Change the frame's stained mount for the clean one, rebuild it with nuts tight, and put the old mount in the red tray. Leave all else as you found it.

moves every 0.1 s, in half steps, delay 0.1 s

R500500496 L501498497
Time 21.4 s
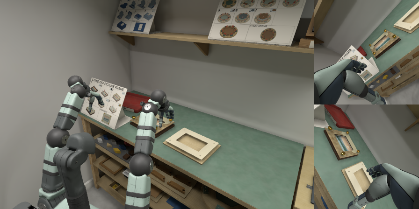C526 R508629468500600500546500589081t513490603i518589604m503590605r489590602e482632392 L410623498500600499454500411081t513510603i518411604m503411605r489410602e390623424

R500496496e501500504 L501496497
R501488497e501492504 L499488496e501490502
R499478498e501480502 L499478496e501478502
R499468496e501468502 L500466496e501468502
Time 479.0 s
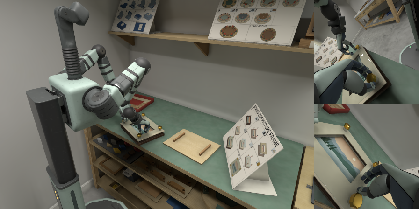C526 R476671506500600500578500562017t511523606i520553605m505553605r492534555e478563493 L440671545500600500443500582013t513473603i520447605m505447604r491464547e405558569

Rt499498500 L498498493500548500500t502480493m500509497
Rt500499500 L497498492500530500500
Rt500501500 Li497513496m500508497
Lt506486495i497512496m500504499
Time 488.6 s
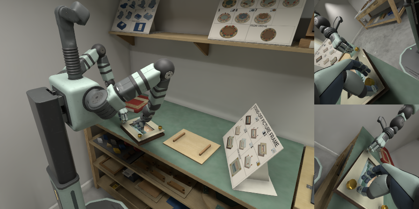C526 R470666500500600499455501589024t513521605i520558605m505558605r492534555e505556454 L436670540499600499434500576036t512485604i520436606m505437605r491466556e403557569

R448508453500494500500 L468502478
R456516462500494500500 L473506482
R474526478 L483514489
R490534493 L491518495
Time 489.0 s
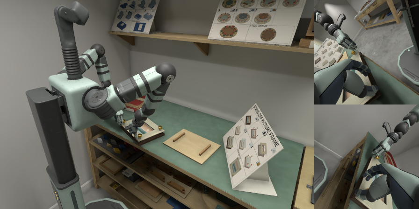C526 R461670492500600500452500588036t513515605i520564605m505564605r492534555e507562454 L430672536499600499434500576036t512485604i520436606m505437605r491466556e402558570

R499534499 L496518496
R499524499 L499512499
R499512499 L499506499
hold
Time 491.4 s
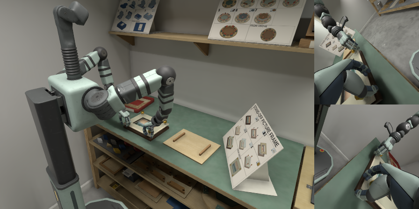C526 R487675505499600500428499569036t513515605i520564605m507563605r492534555e507565459 L444674540500600499416501554036t512485604i520436606m507437605r491466556e406562570

R512502539500512497500 L524502553503510500500
R504502531500514497500 L521504548503512500500
R501502523500512497500 L518504542503510500500
R500500511500508500500 L512504528
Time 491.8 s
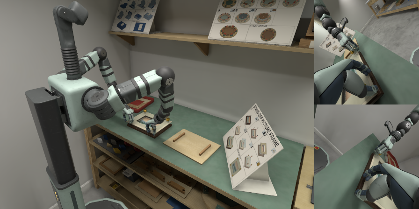C526 R488675511500600500434500575036t513515605i520564605m506563605r492534555e506566461 L447674548501600498420501560036t512485604i520436606m507436605r491466556e405563571

R502500504500504500500
hold
L503506506503500503500
hold
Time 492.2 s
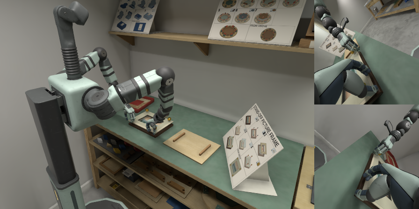C526 R488675512500600500435500576036t513515605i520564605m505563605r492534555e506566461 L448674549501600498421501561035t512485604i520436606m507437605r491466556e405563571

hold
hold
hold
R496486496t500499500i500501500m500501500 L490490496t500501500i500499500m498498500
R491468492 L480472489
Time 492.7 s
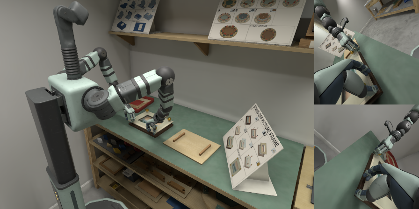C526 R488675512500600500435500576036t513515605i520564605m505564605r492534555e506565461 L448674549500600498421501561036t512485604i520436606m507437605r491466556e405562570

R494452497 L473452494m499499500
R500446503500498500500e491466483 L466438504
R508458515500492500500 L468438514
R516478526500486500500 L474444519
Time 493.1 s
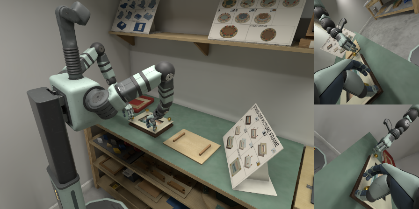C526 R489665513500600500434500576037t513514605i520565605m505564605r492534555e504558458 L443663550500600500421500561037t512485604i520436606m505435605r491466556e397550568

R519492532500486500500 L481456520
R518496528500488500500 L486464517e467476497
R513496521500490500500 L488472510
R507498513500492500500 L489478506
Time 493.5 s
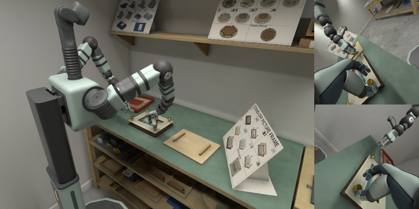C526 R493663519500600500427500569037t513514605i520565605m505564605r492534555e503559462 L439654554500600499421501561037t512485604i520436606m505435605r491466556e390544567

R502498504 L493488502
hold
hold
hold
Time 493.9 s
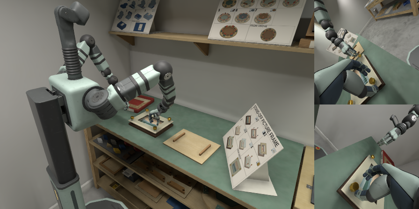C526 R493663520500600500426500567037t513514605i520565605m505564605r492534555e503560463 L438652554500600499421500561037t512485604i520436606m505435605r491466556e389543566

hold
hold
hold
R500516497
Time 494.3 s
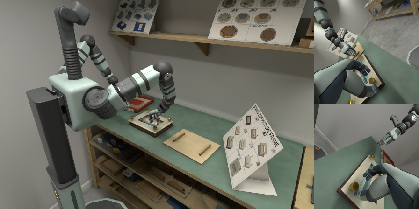C526 R493663520500600500426500567037t513514605i520565605m505564605r492534555e503560463 L438652554500600499421500561037t512485604i520436606m505435605r491466556e389543566

R503532497
R503536497
R503530500
R500524500
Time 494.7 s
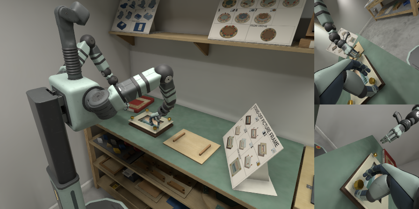C526 R494670520500600500426500567037t513514605i520565605m505564605r492534555e504565465 L438652554500600499421500561037t512485604i520436606m505435605r491466556e389543566

R499516499
hold
R498502496
hold
hold
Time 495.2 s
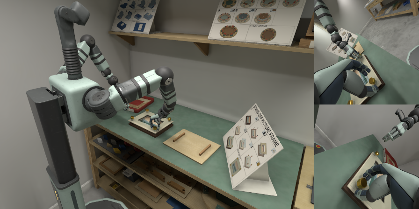C526 R494672520500600500426500567038t513514605i520565605m505564605r492534555e505567465 L438652554500600499421500561037t512485604i520436606m505435605r491466556e389543566

hold
R499500499t500505500i500497500m500497500
Rt500506500i500493500m500494500
Ri500490500m500491500
Rt500505500i500495500m500496500
Rt500505500i500495500m500496500
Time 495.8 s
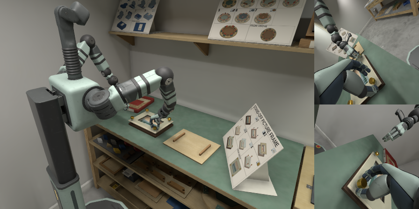C526 R494672520500600500426500567025t513520605i520558605m505557605r492534555e505567465 L438652554500600499421500561037t512485604i520436606m505435605r491466556e389543566

Rt500504499i500499500m500499500
Rt500508498i500496499m500496499r500500498
Rt500510498i499495499m500495499
Rt500499500i500499500m500500501r500500501
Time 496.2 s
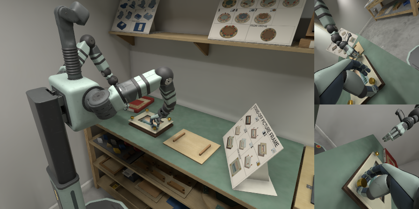C526 R494672520500600500426500567017t513525604i520555605m505555605r492534554e505567466 L438652554500600499421500561037t512485604i520436606m505435605r491466556e389543566

R499498499t500505498i499497499m500497499r500500501
Rt501512496i499494498m500493497r500500498
Rt501518494i498491497m500491496
R497496500t501516495i499492498
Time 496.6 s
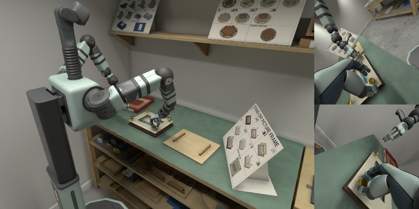C526 R494672520500600500426500567013t513527603i520552604m505554604r492534553e505567465 L438652554500600499421500561037t512485604i520436606m505435605r491466556e389543566

Rr500500498
Rr500500498
Rt500509497i499496499m500494498r500500498
Rt499507498i499497499m500495499r500500498
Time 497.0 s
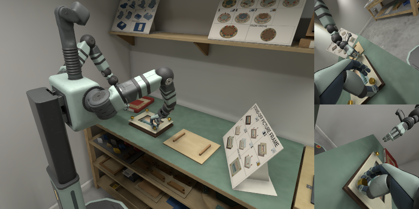C526 R494672520500600500426500567013t514527604i520552605m505554604r492534550e505567465 L438652554500600499421500561037t512485604i520436606m505435605r491466556e389543566

Rt499505499i499498500m500496500r500500498
Rt499503499i499500500m501498500r500501498
Rt499503499r500501499
Rt499503500r500501501
Rt499502500m500499500r500500502
Rr500500503
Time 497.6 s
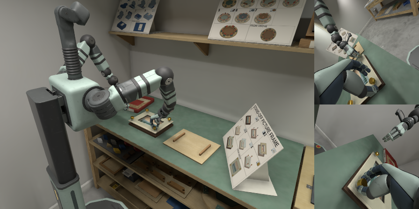C526 R494672520500600500426500567015t514525604i519553605m506554605r492535549e505567465 L438652554500600499421500561037t512485604i520436606m505435605r491466556e389543566

Ri501500500
Ri500499500r500499502
R499498499500510500500i500499500r500499502
R499498499500532500500
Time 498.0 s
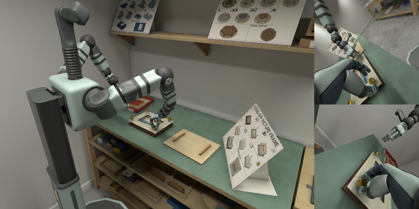C526 R494672520500600500428500569016t513524605i520553605m505554606r492534552e505566465 L438652554500600499421500561037t512485604i520436606m505435605r491466556e389543566

R499498499500546500500
R499498499500550500500t500502500i499500500r500500501
R499498499500540500500i500499500
R497498500500520500500
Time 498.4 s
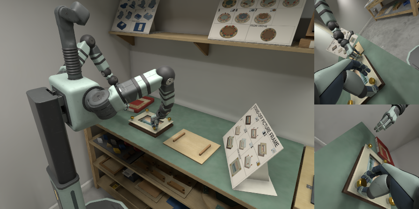C526 R494672520500600500455500590017t512524605i520553605m505554606r492534554e506565461 L438652554500600499421500561037t512485604i520436606m505435605r491466556e389543566

Rt500503499
hold
Rm500498499
Ri500498500
hold
Rm500499500
hold
R499498499501512499500t501502500i500499500
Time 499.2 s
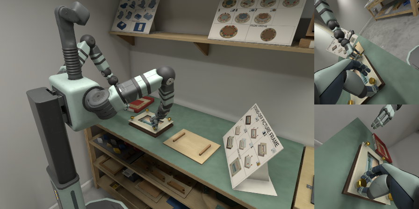C526 R494672521500600500456500590016t512524605i520553606m505553605r492534554e506565461 L438652554500600499421500561037t512485604i520436606m505435605r491466556e389543566

R499500499501532499500t500499500i500501500m500500499
R497500497500546500500t501501500m500500499e505504489
R496500496499550501500m500501500
R497500497500540500500m500500501
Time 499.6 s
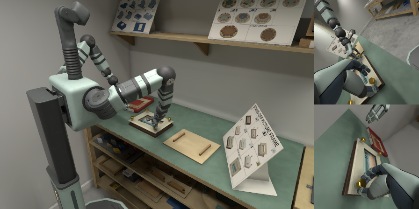C526 R494672521500600500480500598018t511522605i521554606m505553605r492534554e507564459 L438652554500600499421500561037t512485604i520436606m505435605r491466556e389543566

hold
Rr500500501
R501500499500500500500
Rt500503500
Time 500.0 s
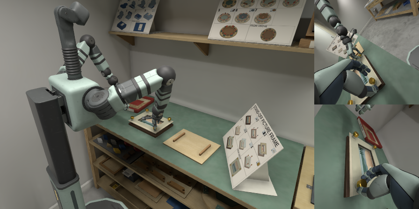C526 R494672520500600500492500600018t512523605i521554606m505554606r492534554e507564459 L438652554500600499421500561037t512485604i520436606m505435605r491466556e389543566

R499500499m500499499
hold
hold
hold
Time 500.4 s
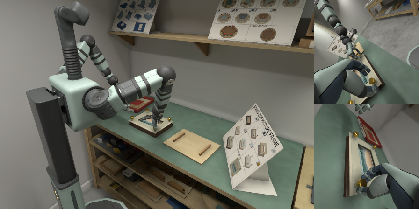C526 R494672520500600500493500600018t513523605i521554606m505554605r492534555e507564459 L438652554500600499421500561037t512485604i520436606m505435605r491466556e389543566

Rt500502499
Rt500503499i499499499
Rt499500499i499502499m500502500 Lt500503500i500498500m500498500
Rt499496499i499505500m500505500r500500501
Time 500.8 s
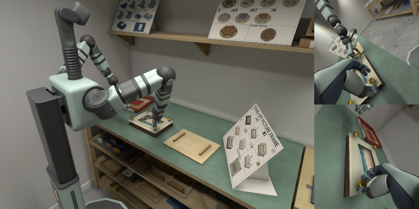C526 R494672520500600500492500600018t513523605i520554606m505554605r492534555e507564459 L438652554500600499421500561038t512486604i520436606m505435605r491466556e389543566

Rt499492499i500508500m500508500 Lt500502500
Rt500491500i500510500m500510500
Rm500508500
Ri500505500
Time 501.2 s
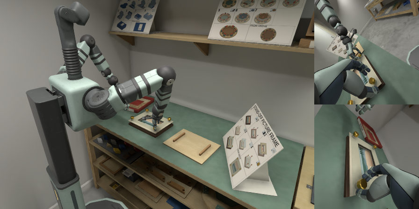C526 R494672521500600500492500600038t512514604i520565605m505564605r492534555e507564459 L438652554500600499421500561042t512488604i520434606m505433605r491466556e389543566

hold
hold
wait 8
R500484497 L510492498500498500500
R501460496 L530478498501494501500
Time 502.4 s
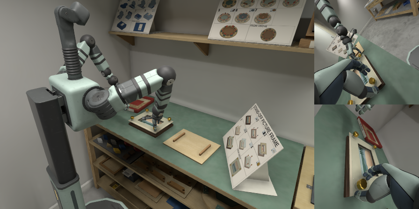C526 R494672520500600500492500600041t512513605i520566605m505566605r492534555e507563458 L439652554500600499421500561042t512488604i520434606m505433605r491466556e389543566

R507436490 L551464496503490503500
R515418481 L565456495503486506500
R526414472500510500500 L573450495503484506500
R533424468500524500500 L576448495503484506500
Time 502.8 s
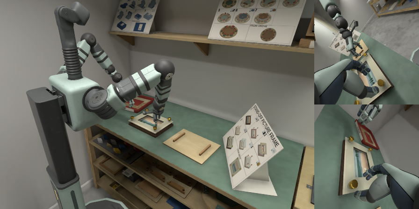C526 R497657518500600500493500600041t512513605i520566605m505566605r492534555e503551449 L450644554497600501416497554042t512488604i520434606m505433605r491466556e394538559

R539428462500532500500 L579448495503484506500
R544426459500532500500 L578448496503484506500
R547422456500530500500 L578448496503484506500
R548420455499530499500e467462430 L578448496503484506500
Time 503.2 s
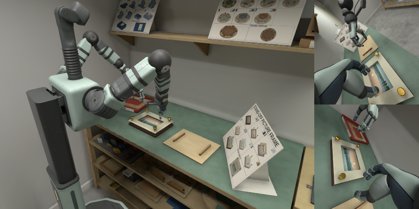C526 R506641510500600500516499599041t512513605i520566605m505566605r492534555e497540434 L467633554492600502411492544042t512488604i520434606m505433605r491466556e401535552

R547420453497530500500e464468436 L575448496502484504500
R548420455499528501500e462470444 L575448496502484504500
R548420455500528500500e460472452 L575450496503484506500
R547420456499528499500e461476457 L576450498504484504500
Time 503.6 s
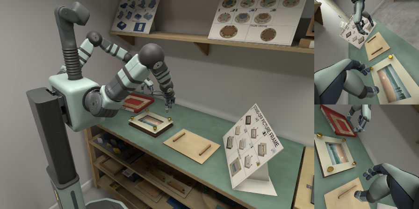C526 R518622499500600500539500592041t512513605i520566605m505566605r492534555e489534420 L486621553486599502406486531042t512488604i520434606m505433605r491466556e409537546

R545424458499528499500e471488458 L572452497504486504500
R543428461500526500500e505528439 L565454498502486504500
R537432464500524500500e529554437 L558458500502488504500
R534440466500522500500e529548458 L551466499503490503500
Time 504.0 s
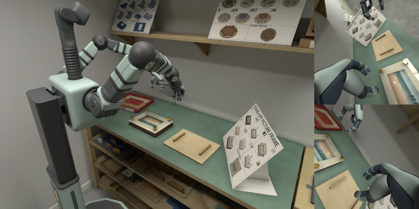C526 R527608491500600500555500584041t512513605i520566605m505566605r492534555e488538407 L500612553482598502404482522042t512488604i520434606m505433605r491466556e418543541

R529450472499518499500e516528480 L542470496501492501500
R519460480499514499500e510514493 L534474499501492501500
R510472487499510499500e506504500 L520482502501494501500
L506490500
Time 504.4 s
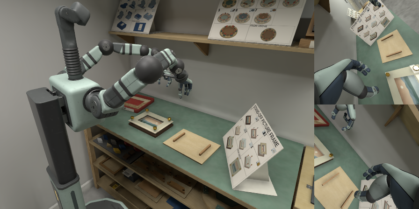C526 R534598485500600500565500576041t512513605i520566605m505566605r492534555e490542404 L509606553480598503403479516042t512488604i520434606m505433605r491466556e425549538

hold
hold
R497498500
hold
hold
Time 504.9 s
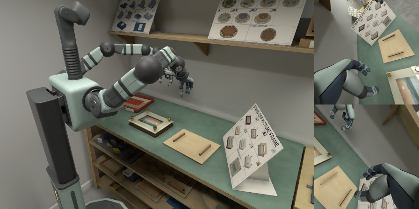C526 R534598485500600500566500575041t512513605i520566605m505566605r492534555e490542404 L510606553479598503403479515042t512488604i520434606m505433605r491466556e425549538

R496498502 L493498502
hold
R496496502
hold
hold
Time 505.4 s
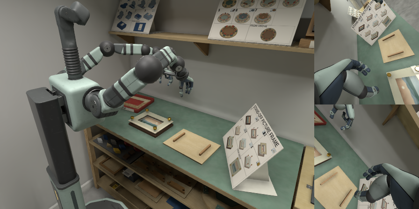C526 R534598485500600500566500575041t512513605i520566605m505566605r492534555e490542404 L510605553479598503403479515042t512488604i520434606m505433605r491466556e425548538

hold
B501497500
B501492500
R499500499 B502487499
B503482499
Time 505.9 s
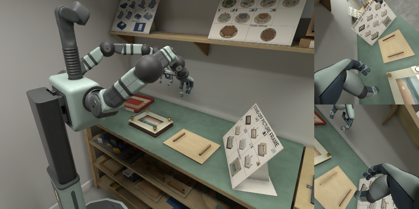C526 R535597485500600499566500575041t512513605i520566605m505566605r492534555e492542402 L511605552480598503403479515042t512488604i520434606m505433605r491466556e427549536

B504476499
B505471499
B506467499
B506463499
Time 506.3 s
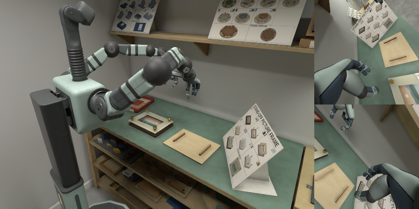C526 R544598477500600500566500575041t512513605i520566605m505566605r492534555e502542395 L520605545480598503403479515042t512488604i520434606m505433605r491466556e437549528

B507458498
B508454498
B508450498
B508448498
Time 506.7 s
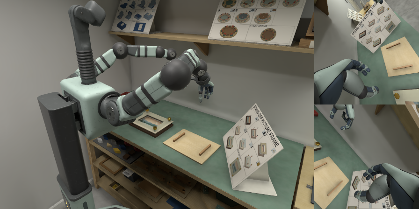C526 R559598465500600500567500575041t512513605i520566605m505566605r492534555e517542382 L536605533480598503403479516042t512488604i520434606m505433605r491466556e453549516

B509445498
B510443498
B510441498
B510440498
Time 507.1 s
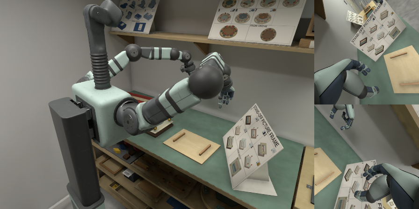C526 R579598449500600500567500574041t512513605i520566605m505566605r492534555e537542366 L556605517480598503404479516042t512488604i520434606m505433605r491466556e473549501

B510439498
B510439498
B510439498
B510439498
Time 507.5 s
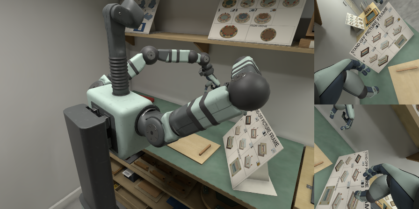C526 R601598431500600500567500574041t512513605i520566605m505566605r492534555e558542349 L578606499479598503404479517042t512488604i520434606m505433605r491466556e495548484

B510441498
B510442498
B509445498
B509447498
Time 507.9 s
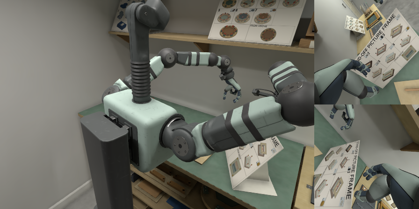C526 R621598414500600500568500573041t512513605i520566605m505566605r492534555e577542332 L599606483480598503404479518042t512488604i520434606m505433605r491466556e515548468

B509450498
B508453498
B507457498
B506461499
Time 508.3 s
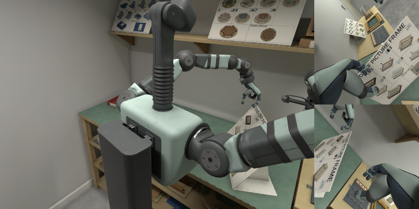C526 R638598400500600500568500573041t512513605i520566605m505566605r492534555e593542319 L616606468479598504404479518042t512488604i520434606m505433605r491466556e532548455

B506465499
B505470499
B504475499
B503480499
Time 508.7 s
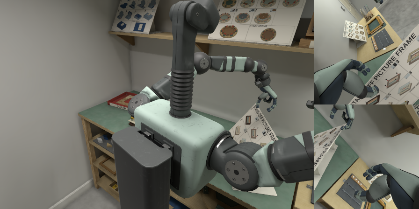C526 R650598390500600500569500573041t512513605i520566605m505566605r492534555e603542310 L628606459479598504404479519042t512488604i520434606m505433605r491466556e543548446

B503485499
B502491500
hold
hold
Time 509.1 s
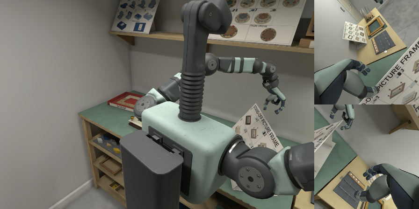C526 R654598386500600500569500573041t512513605i520566605m505566605r492534555e607542307 L633606455479598504404479519042t512488604i520434606m505433605r491466556e546548443

hold
hold
hold
hold
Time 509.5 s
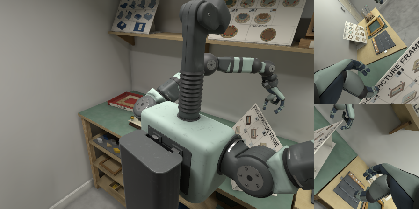C526 R653598387500600500569500573041t512513605i520566605m505566605r492534555e607542307 L632605456480598504404479519042t512488604i520434606m505433605r491466556e547548443

hold
hold
hold
hold
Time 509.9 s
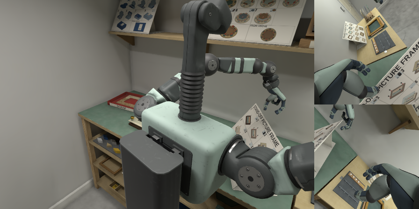C526 R654598387500600500569500573041t512513605i520566605m505566605r492534555e607542307 L632606455479598504404479519042t512488604i520434606m505433605r491466556e547548443

L487522497t500501500i500499500m500499500
L481544494t500502500i500498500
L477558496m500499500
L477562496m500499500
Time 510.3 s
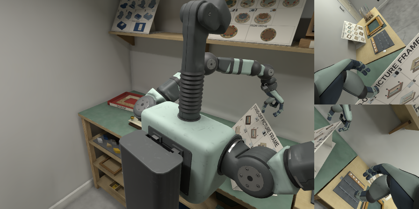C526 R654598387500600500569500573041t512513605i520566605m505566605r492534555e607542307 L630612455480598504404479519044t512489604i520433606m505433605r491466556e545547444

L480558498
L485548502
L487536502
L490524499
